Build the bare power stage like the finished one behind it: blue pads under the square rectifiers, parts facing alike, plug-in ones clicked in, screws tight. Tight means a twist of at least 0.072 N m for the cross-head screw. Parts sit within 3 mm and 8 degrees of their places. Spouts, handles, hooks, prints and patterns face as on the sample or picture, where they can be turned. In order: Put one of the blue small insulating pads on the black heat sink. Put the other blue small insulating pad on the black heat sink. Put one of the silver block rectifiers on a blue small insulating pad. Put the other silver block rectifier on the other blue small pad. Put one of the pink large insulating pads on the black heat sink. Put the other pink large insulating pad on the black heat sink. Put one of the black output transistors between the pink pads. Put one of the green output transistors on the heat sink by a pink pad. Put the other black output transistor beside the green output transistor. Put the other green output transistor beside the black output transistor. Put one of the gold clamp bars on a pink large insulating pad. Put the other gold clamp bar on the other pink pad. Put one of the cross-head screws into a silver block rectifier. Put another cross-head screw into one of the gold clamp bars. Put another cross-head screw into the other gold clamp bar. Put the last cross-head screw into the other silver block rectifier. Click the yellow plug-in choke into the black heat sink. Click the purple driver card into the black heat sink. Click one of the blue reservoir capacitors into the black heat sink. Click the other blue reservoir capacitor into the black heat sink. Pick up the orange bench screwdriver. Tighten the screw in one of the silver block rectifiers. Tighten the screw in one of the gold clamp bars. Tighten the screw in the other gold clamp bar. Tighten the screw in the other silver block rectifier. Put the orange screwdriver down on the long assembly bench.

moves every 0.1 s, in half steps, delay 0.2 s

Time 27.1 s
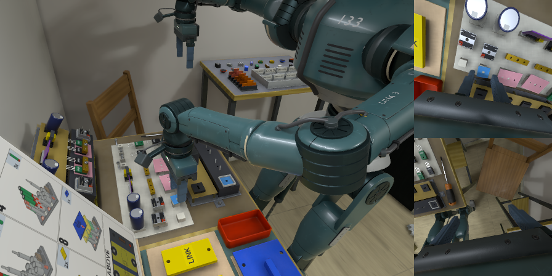C534 R484582488499600500465500594110e533537544 L489625371501600500456500590037e543553322

L500502500
hold
hold
L502504501
L502510501
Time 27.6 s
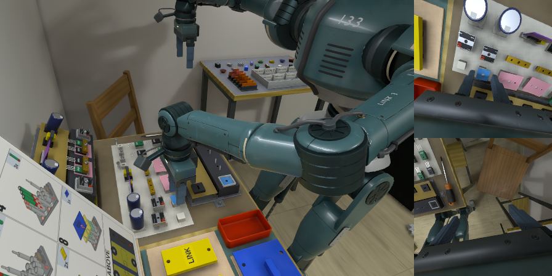C534 R484582488499600500465500594110e533537544 L489627371501600500457500590037e543554323

L500512500
L498510499
L499506502
hold
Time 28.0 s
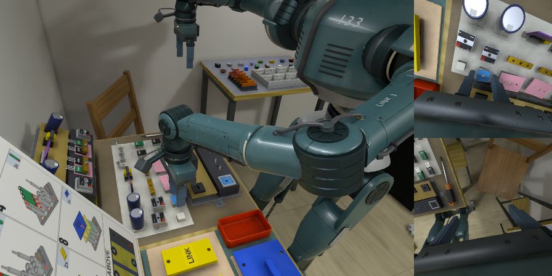C534 R484582488499600500465500594110e533537544 L489629371501600500456500590037e543555323

L500500500
L500500500500500500489
hold
L500500500
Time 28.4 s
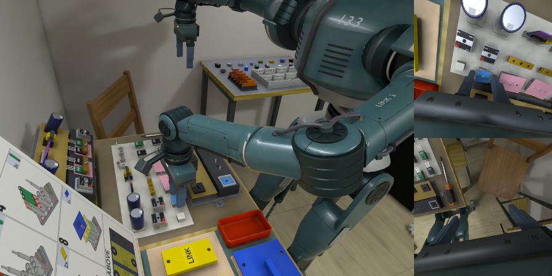C534 R484582488499600500465500594110e533537544 L489629372501600500457500590036e543555323

hold
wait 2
L501490504
L504480514
L508474540500502500500
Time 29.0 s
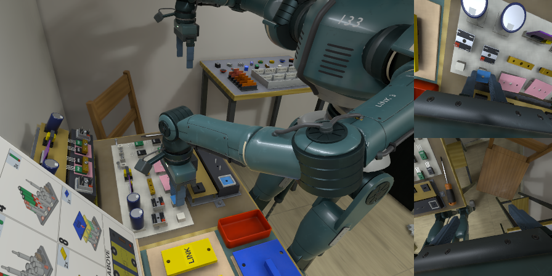C534 R484582488499600500465500594110e533537544 L489629372501600500456500590028e543555323

L514476569
R499500502 L518480588500504500500
L520484597500506500500
L520488601
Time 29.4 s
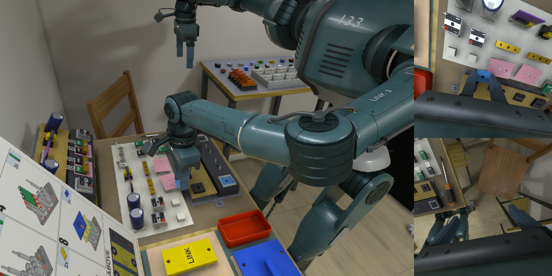C534 R484582488499600500465500594110e533537544 L492624383501600500458500591028e541554326

L520488601500504500500
L521488599500506500500
L520488601502506501500
L520490601502504501500
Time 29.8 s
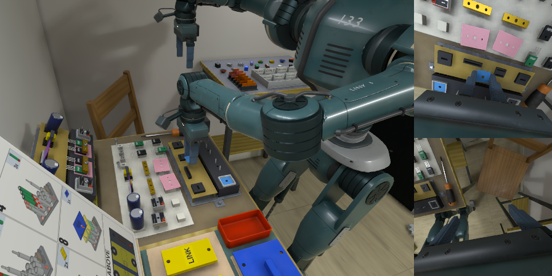C534 R484582488499600500465500594110e533537544 L496621405501600500461501592028e534554339

L520492597500504500500
L516498581500504500500
L513506563
L507514536500502500500
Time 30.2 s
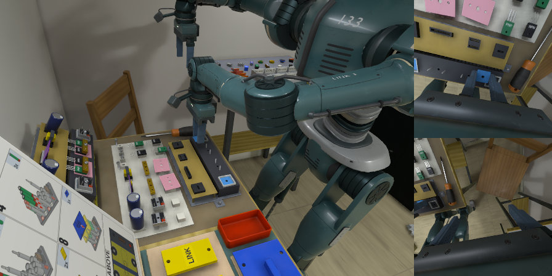C534 R484582488499600500465500594110e533537544 L501619426501600500465500594028e530554355

L502518513
L499512502
hold
hold
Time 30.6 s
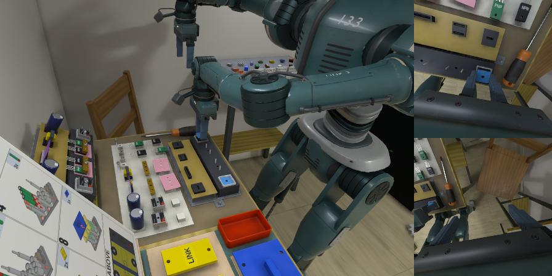C534 R484582488499600500465500594110e533537544 L503622433501600500465501594028e530555364

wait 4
L500504500
L500506500
L500508500
L502508501
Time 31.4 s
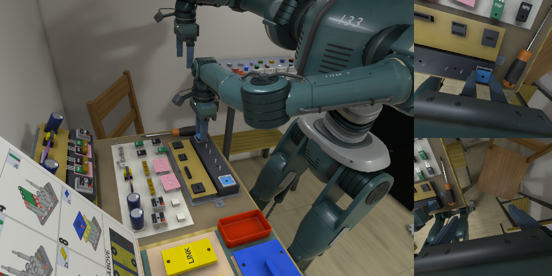C534 R484582488499600500465500594110e533537544 L503622433501600500466500594028e530556364

hold
hold
hold
L500500500500500500505
hold
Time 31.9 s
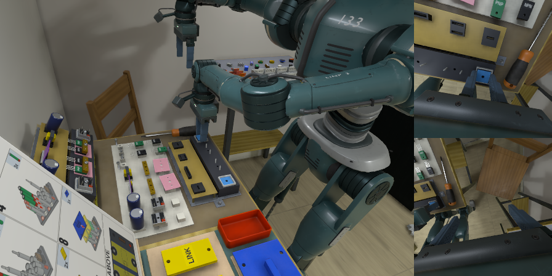C534 R484582488499600500465500594110e533537544 L503624433501600500466500594028e530556364

hold
hold
L499494497
L497484495
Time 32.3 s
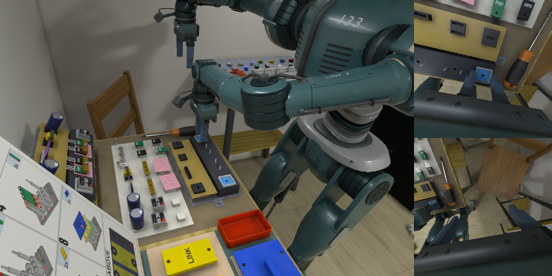C534 R484582488499600500465500594110e533537544 L503624433501600500466500594033e530556364

L494476479
L486472451500502500500
L479476426500502500503
L475488412
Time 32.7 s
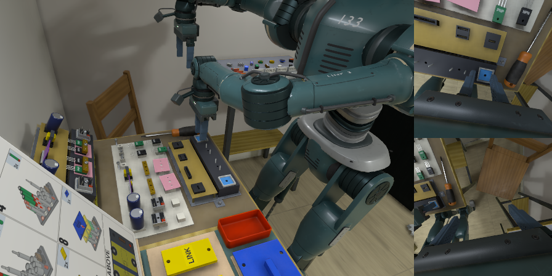C534 R484582489499600500465500594110e533537544 L502620429501600500466500594033e530555362

L474496404
L474498404500502500500
L474500404
L472500403500502500500
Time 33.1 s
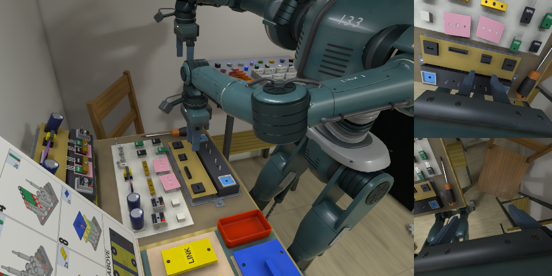C534 R484582488499600500465500594110e533537544 L496617410500600500467500594036e531552347

L473500405
L474500404
L473500401500502500500
L472500403
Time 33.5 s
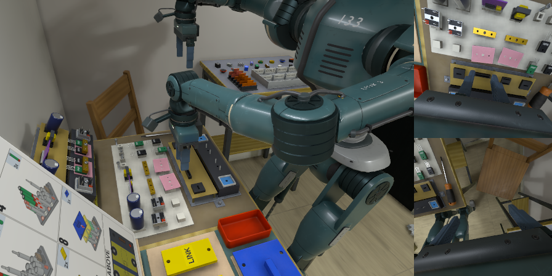C534 R484582488499600500465500594110e533537544 L490617389500600501468499595036e536550333

L474502404
L475506406
L475514412498502499500
L480524431
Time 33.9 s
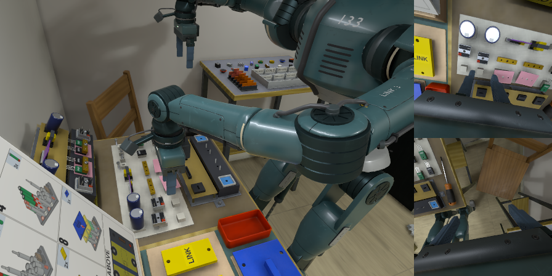C534 R484582488499600500465500594110e533537544 L484617368500600501469499595036e542549323

L489526457
R500500500 L494524479500500500500
L499516496
hold
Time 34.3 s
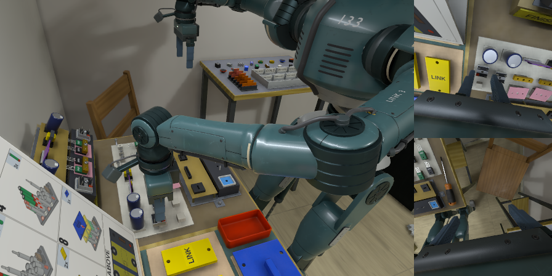C534 R484582488499600500465500594110e533537544 L480622355501600501470500595036e544551320

L499502502
hold
L500500500
L500502500
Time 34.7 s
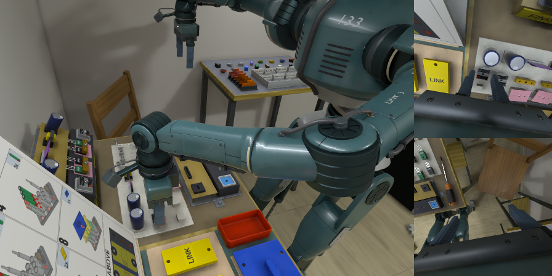C534 R484582488499600500465500594110e533537544 L480624354501600501470499595036e544552320

L500506500
L500512500
L499516502
L499516502500498500500
L500514500
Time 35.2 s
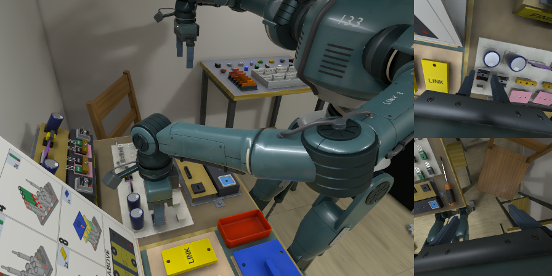C534 R484582488499600500465500594110e533537544 L480625354501600501470499595036e544553320

L500510500
hold
L500502500
L500500500500500500489
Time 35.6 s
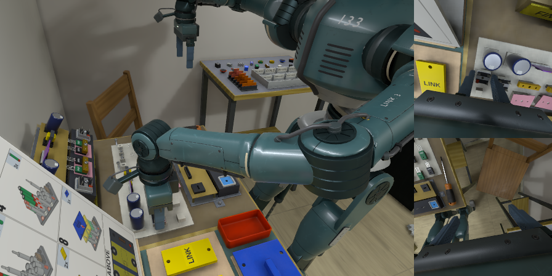C534 R484582488499600500465500594110e533537544 L480628355501600501469499595036e544554321

hold
hold
hold
hold
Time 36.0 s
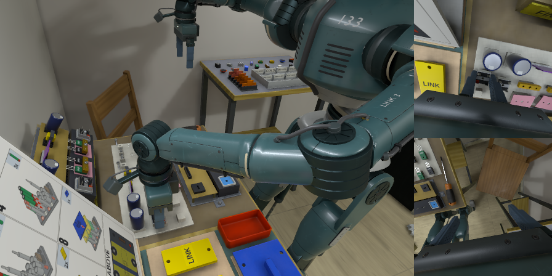C534 R484582488499600500465500594110e533537544 L480628355501600501469499595028e544554321

hold
L502488501
L507472504
L524456518
L543450535
L564462550500498500500
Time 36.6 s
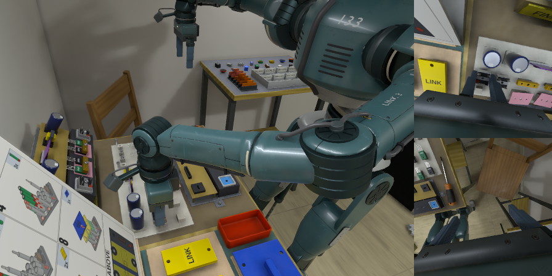C534 R484582488499600500465500594110e533537544 L480626355501600501469500595028e545553320

L579480561
L583492562500498500500
L584496565500496500500
L586498567
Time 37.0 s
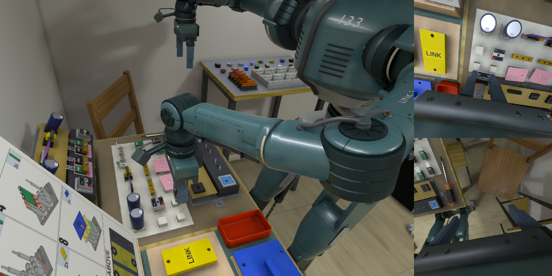C534 R484582488499600500465500594110e533537544 L494617365500600500468500595028e548549315

L581500563501498498500
L571508554501498498500
L556514543
L532516525
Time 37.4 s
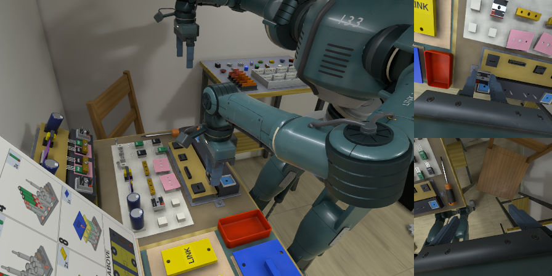C534 R484582488499600500465500594110e533537544 L512617379500600500466500594028e549550314

L513518511
L501512503
hold
L500500500
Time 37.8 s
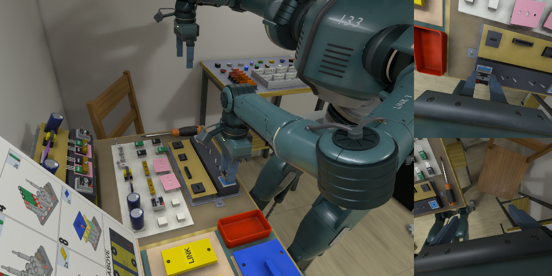C534 R484582488499600500465500594110e533537544 L521620385500600500466500594028e548553316

hold
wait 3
L500506500
L500512500
L500514500
